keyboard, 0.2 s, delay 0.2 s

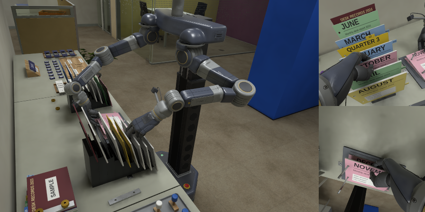R -260 722 1087, 92 37 12, -36 93 -5, 12, tips 20 61 113, 22 91 126, 3 84 128, -10 38 58, -21 38 55. L -59 619 832, -20 93 32, 85 1 52, 9, tips 21 -65 111, 21 -90 125, 4 -87 126, -10 -38 58, -21 -37 55. Base. Camera 795, 3 49 87, 100 -6 0

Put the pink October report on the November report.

R> x2 L> x9 thumb 2 -7 -7 index -1 14 0 middle 1 8 0
